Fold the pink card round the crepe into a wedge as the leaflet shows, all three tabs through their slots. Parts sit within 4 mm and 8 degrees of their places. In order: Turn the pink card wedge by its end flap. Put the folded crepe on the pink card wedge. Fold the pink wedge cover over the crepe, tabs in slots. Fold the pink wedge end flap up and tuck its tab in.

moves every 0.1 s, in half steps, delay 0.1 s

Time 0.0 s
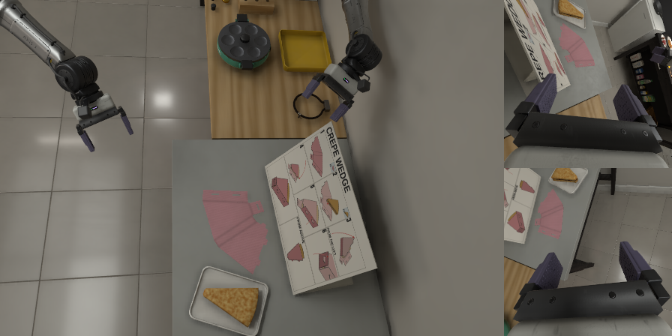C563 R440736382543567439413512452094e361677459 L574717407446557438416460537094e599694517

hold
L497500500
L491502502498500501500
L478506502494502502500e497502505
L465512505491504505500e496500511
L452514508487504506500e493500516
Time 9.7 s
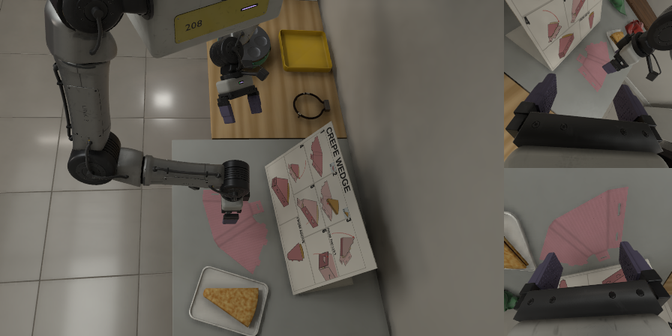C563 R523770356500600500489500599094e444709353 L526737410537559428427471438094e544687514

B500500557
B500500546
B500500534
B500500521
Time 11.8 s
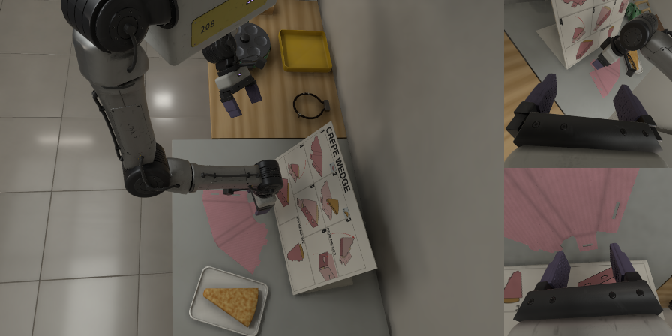C563 R544788364499600500470499595060e470710353 L528737416550559436440471426094e529687520

R515552503
R503536500
R500524500
R502512499
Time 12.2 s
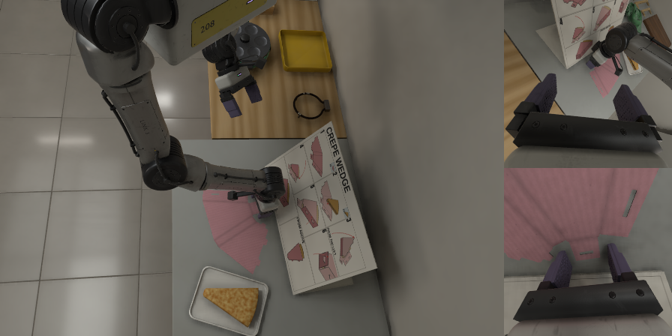C563 R546796365500600500469500595060e476709356 L528737416550559436439471426094e529687520

hold
R498506501500498500500
hold
hold
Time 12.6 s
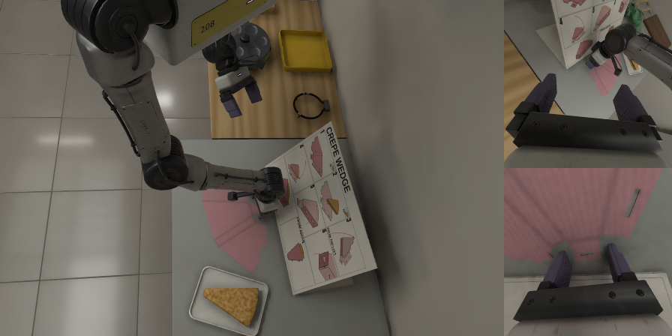C563 R547797365500600500469500595060e476709356 L528737416550559436439471426094e529687520

R498504501
R498502501500500500460
R498502501500500500460
R498502501500500500460
R498502501500500500460
R500502497500500500460
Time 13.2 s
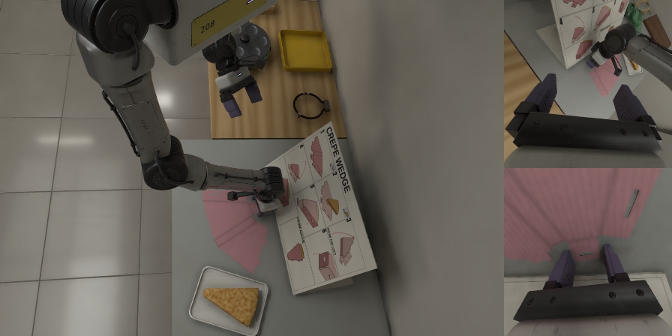C563 R546797365500600500469500595039e476709356 L528737416550559436439471426094e529687520

R502502499500500500460
hold
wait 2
R497500503500504500500
R492498509500508500500
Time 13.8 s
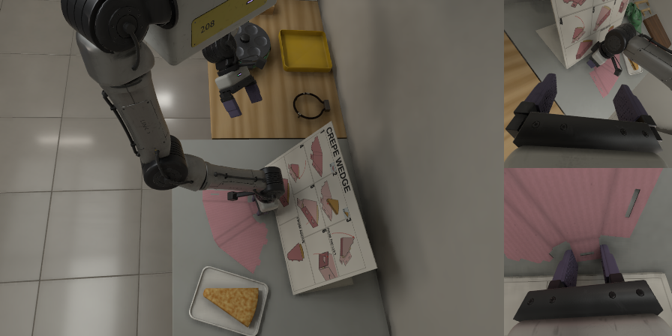C563 R546797365500600500469500595039e476709356 L528737416550559436439471426094e529687520

R482496522500516500500
R474498534500524500500
R466500543500536500500
R464500545500544500500
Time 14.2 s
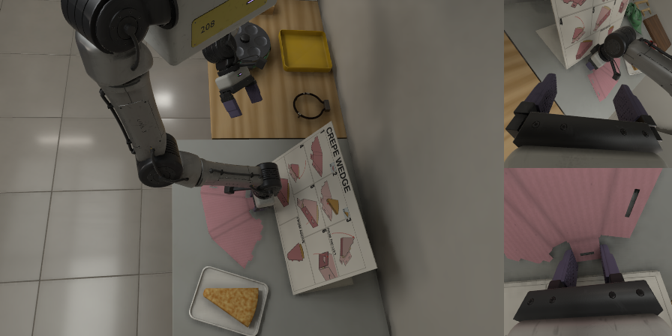C563 R542796370500600500482500598039e470711360 L528737416550559436439471426094e529687520

R466500541500548500500
R470500532500548500500
R478500523500548500500
R481502515500548500500
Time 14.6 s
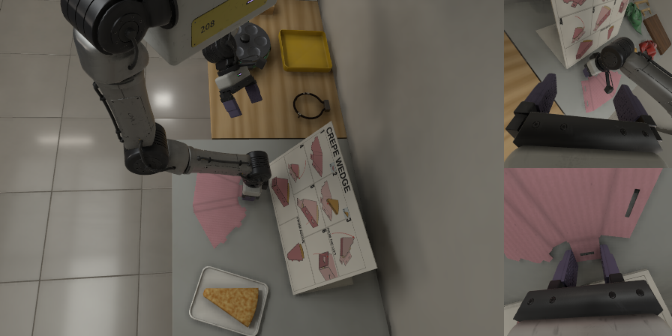C563 R536796378500600500516500599039e463713369 L528737416550559436439471426094e529687520

R485500507500544500500
R487500503500538500500
R491500502500528500500
R496502501500520500513
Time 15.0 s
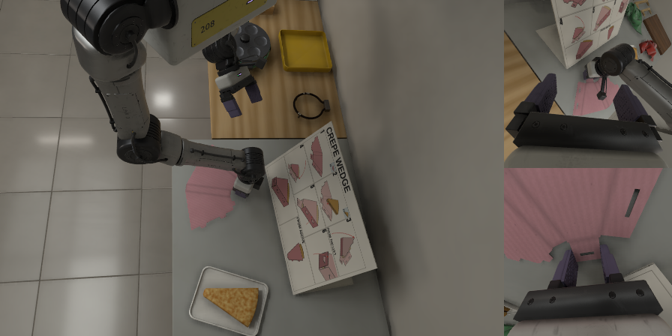C563 R533796379500600500545500590039e460713374 L528737416550559436439471426094e529687520

hold
hold
hold
hold
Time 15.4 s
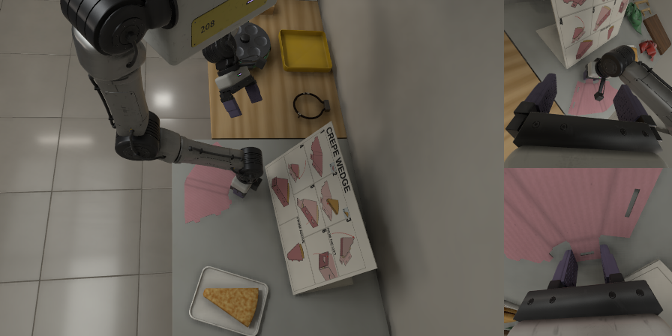C563 R532796379500600500550500587048e459713375 L528737416550559436439471426094e529687520

hold
hold
hold
R499484496500500500540e494500489
R500464490501500502540
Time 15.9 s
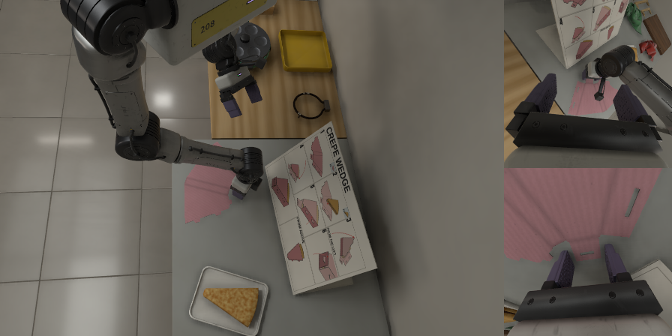C563 R532795379500600500550500587052e459713374 L528737416550559436439471426094e529687520

R498440476500498503540
R497426461501496504540
R495426440503494507532
R493436418505494509500
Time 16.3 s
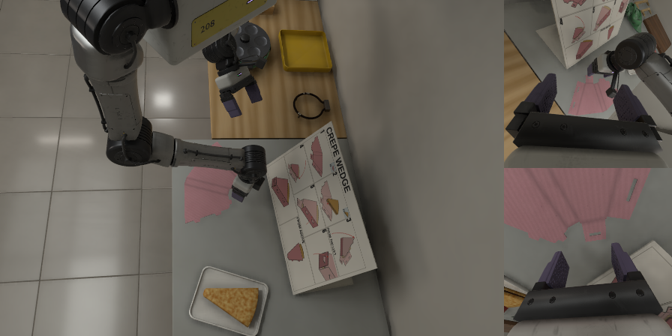C563 R531782372497600501548500588080e454713368 L528737416549559436439471426094e529687520

R492460401505492509500
R490484392503492510500
R489500388504492512500
R490502387504492512500
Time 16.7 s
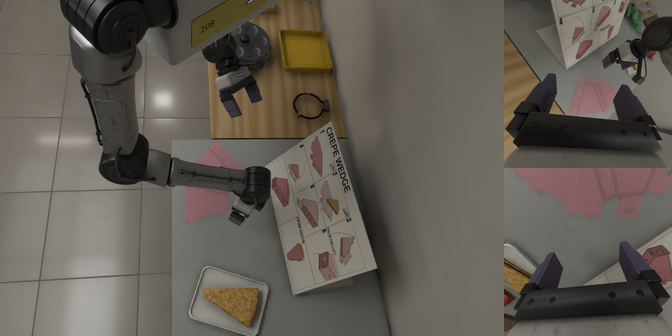C563 R529777351490599504543501590094e455711355 L528737416550559436439471426094e529687520

R490504387504490512500
R489504388503492510500
R490502390505492509500
R489502388503492510500
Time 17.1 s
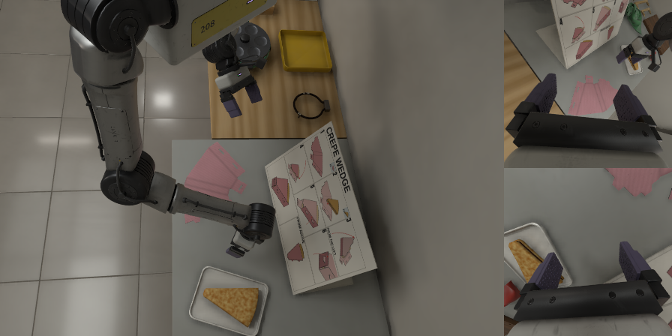C563 R527777327482598507537500593094e459707342 L528737416550559436439471426094e529687520

R492502388504492512500
R491504391503492510500
R491502394505492509500
R489502401503492510500
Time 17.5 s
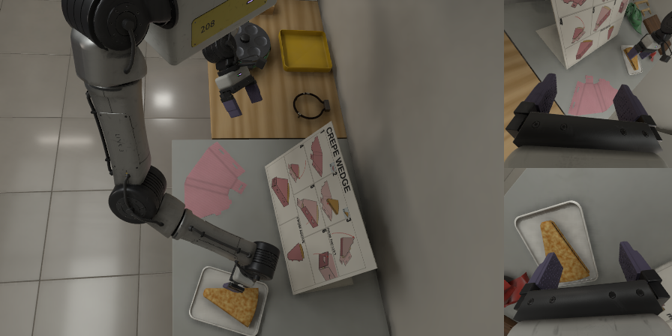C563 R525778305475596509532500595094e468702331 L528737416550559436439471426094e529687520

R492500421503494507500
R496500444501496504500
R498502468500496503500
R499500483
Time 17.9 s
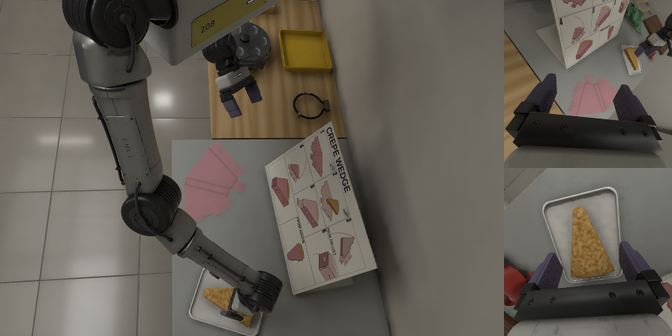C563 R524778292470595509528500596094e475697325 L528737416550559436439471426094e529687520

hold
R499500498
hold
hold
R497514503
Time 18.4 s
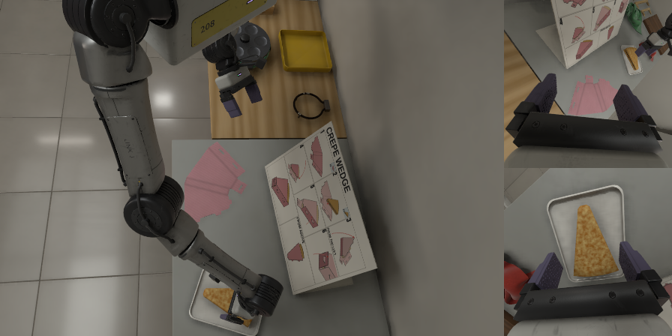C563 R524778291470595509528500596094e475697325 L528737416550559436439471426094e529687520

R494528505
R492540506
R494542505500498500500
R497540503
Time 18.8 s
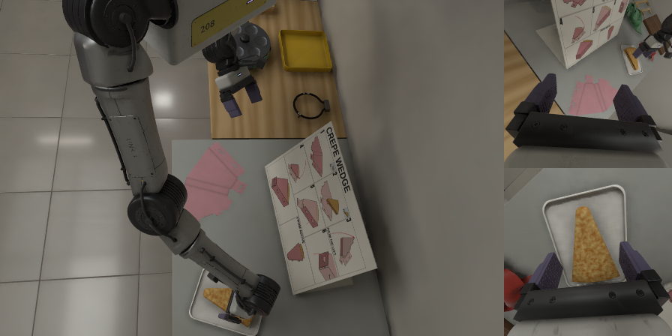C563 R522784292470595509528500596094e480697326 L528737416550559436439471426094e529687520

R498538501
R500534500
R500526500
R500514500
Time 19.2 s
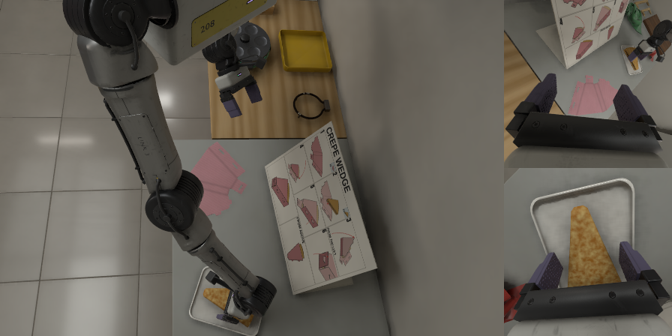C563 R522792292470595509527500596094e489694328 L528737416550559436439471426094e529687520

hold
hold
hold
R500500500500500500497
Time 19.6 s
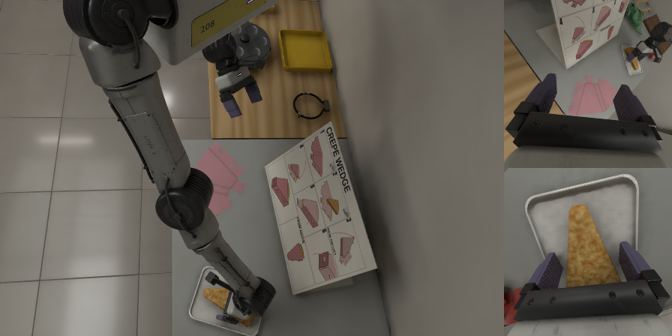C563 R522793292470595509527500596094e491694328 L528737416550559436439471426094e529687520

hold
hold
R501500502500500500497
hold
R500500500500500500497
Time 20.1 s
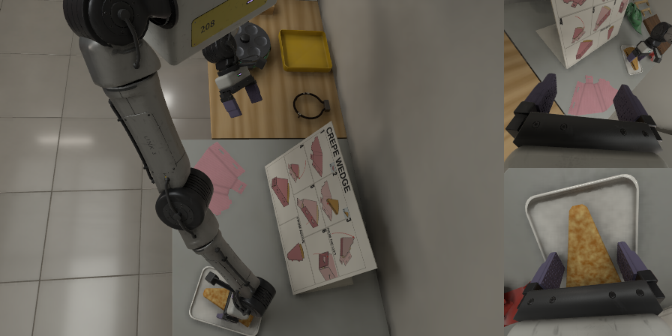C563 R522793293470595509527500596088e491694328 L528737416550559436439471426094e529687520

hold
R500500500500500500497
R500500500
R500500500500500500497
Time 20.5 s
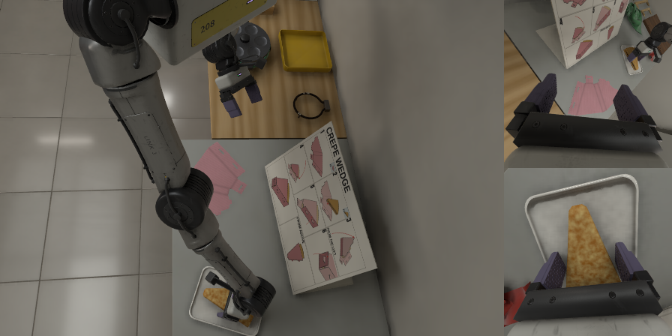C563 R522793292470595509527500596082e491694328 L528737416550559436439471426094e529687520

hold
R500500500500500500497
hold
hold
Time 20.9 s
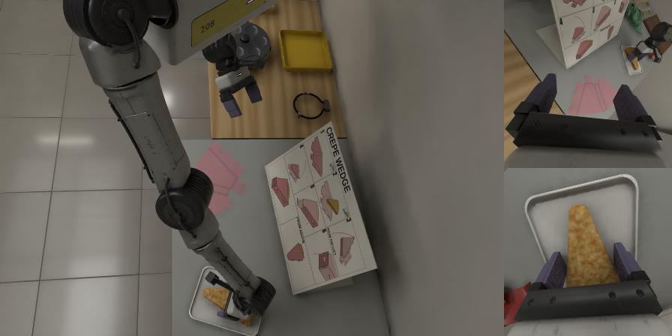C563 R522793292470595509527500596076e491694328 L528737416550559436439471426094e529687520

R500500500500500500497
hold
R500498500
R501484502500498500500
R499470506500492500497
R492462519500474500500
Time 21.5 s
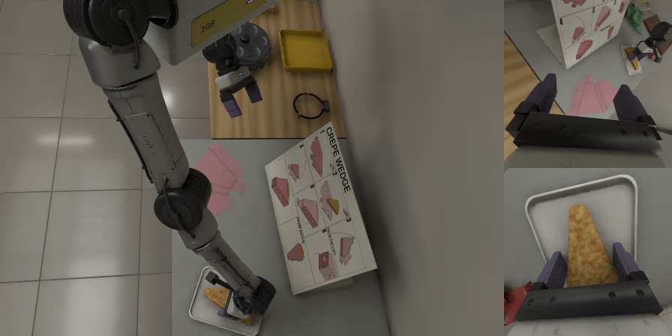C563 R522791293470595508526500597075e484696328 L528737416550559436439471426094e529687520

R491460536500458500500
R490462552500444500500e412518499
R490468557500438500500
R488478564503436500500
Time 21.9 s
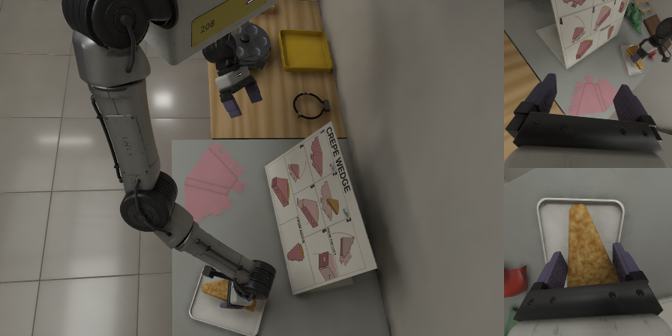C563 R521783301469595498494501600074e466700328 L528737416549559436439471426094e529687520

R487488573503438500500
R488498577500438500500
R488502577500438500500
R488502577500438500500
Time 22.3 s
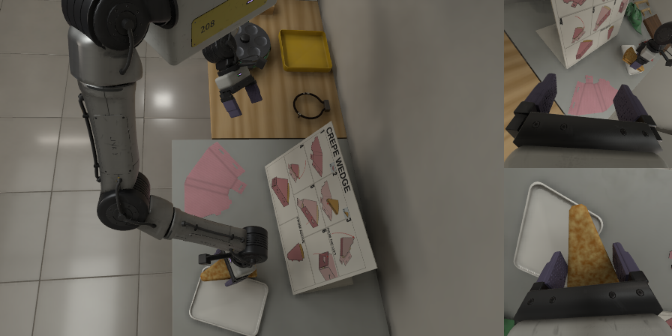C563 R518781315473595484451500587074e456702330 L528737416550559436439471426094e529687520

R488500577500438500500
R488500580500436500500
R488502580502436499500
R489502578502438499500
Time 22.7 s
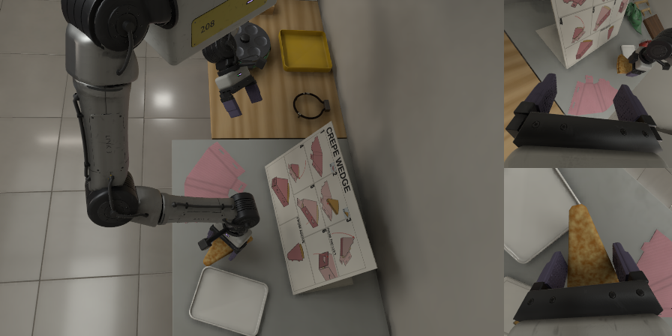C563 R516781332482595474418500557074e450702331 L528737416550559436439471426094e529687520

R489502578500438500500
R492500582500438500500
R490502583501438502500
R489502581501438502500
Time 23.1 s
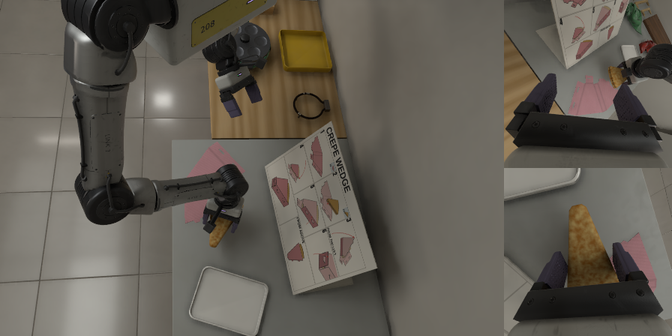C563 R513781348495595469401500516074e448703333 L528737416550559436439471426094e529687520

R489502581500438500500
R490500583502438499500
R490500583502436499500
R490500583500436500500
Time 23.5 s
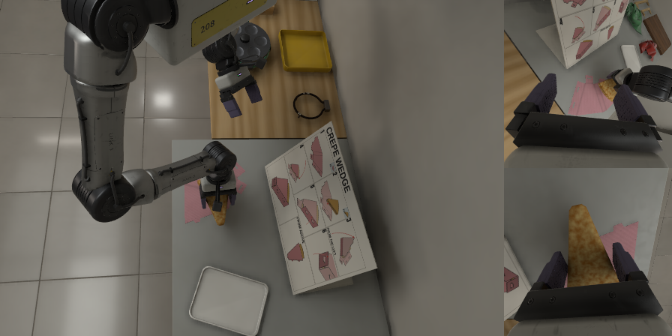C563 R511782365509595470404500471074e448703334 L528737416550559436439471426094e529687520

R489502581500438500500
R489508576500442500500
R490514570500446500500
R492522566500450500500
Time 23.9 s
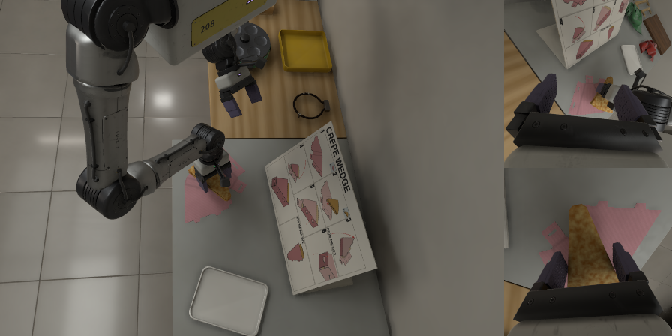C563 R509783381521595476426500433074e452705337 L528737416550559436439471426094e529687520

R492526560501456502500
R493524545503466500500
R494516528503478500500
R497508513500488500500
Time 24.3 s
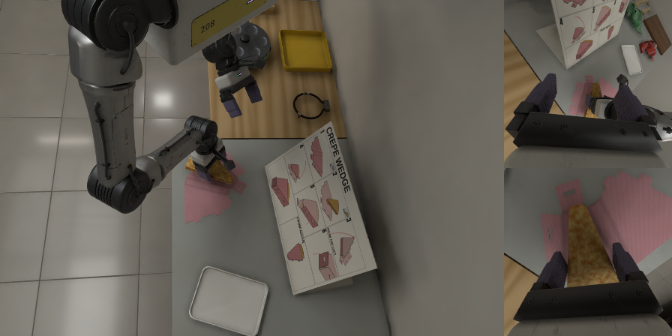C563 R508788392527595484448500415074e455706340 L528737416550559436439471426094e529687520

hold
hold
hold
R500512500
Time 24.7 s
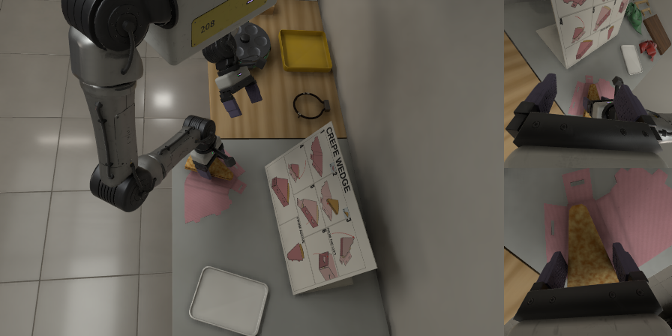C563 R508789393527595485451500413074e456706340 L528737416550559436439471426094e529687520

R502526499
R502528499
R500520500
hold
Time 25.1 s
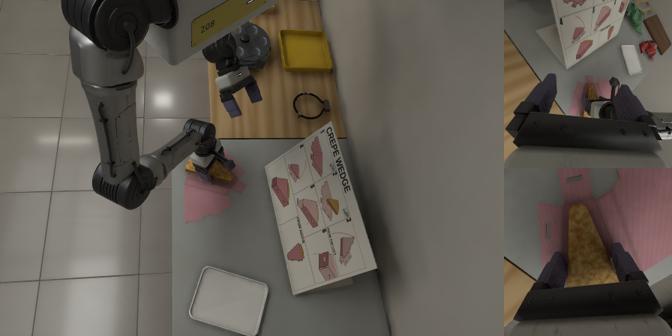C563 R508794393527595485451500413074e457707342 L528737416550559436439471426094e529687520

R500504500500500500514
Re507498497
hold
hold
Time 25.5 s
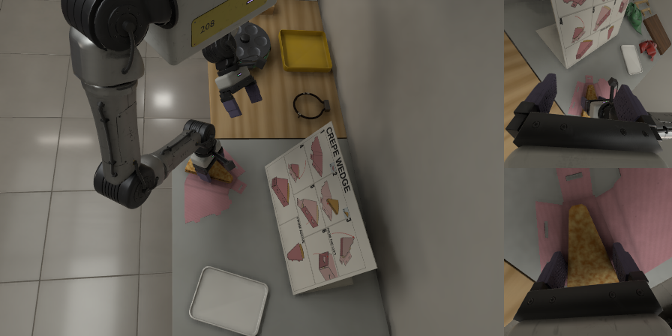C563 R508794393527595485451500413074e457707342 L528737416550559436439471426094e529687520

hold
hold
hold
hold
R500482500
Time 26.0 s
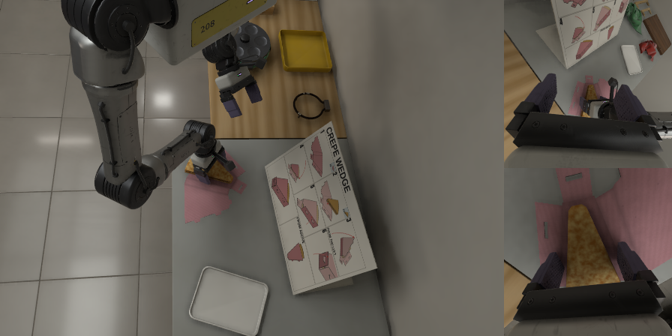C563 R508794393527595485451500413088e458707342 L528737416550559436439471426094e529687520

R499464498501500502460
R494456487501498502460
R489460470501496504460
R484476451502494506460
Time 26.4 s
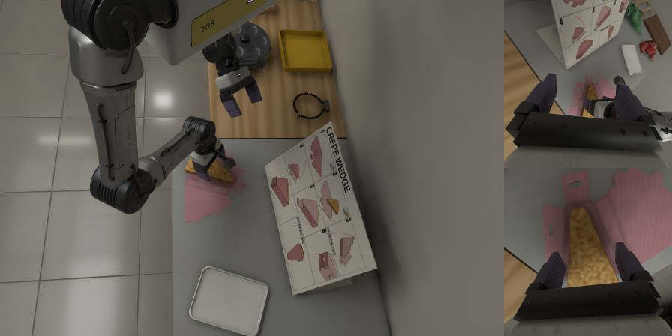C563 R507786391526595486452500412073e455705336 L528737416550559436439471426094e529687520

R480492441505494509460 L500502500500500500460
R477500434505492509460 L498514501500502500460
R475502435505492509460 L495532504501504502460
R475502435503492510460 L492558506503506503500
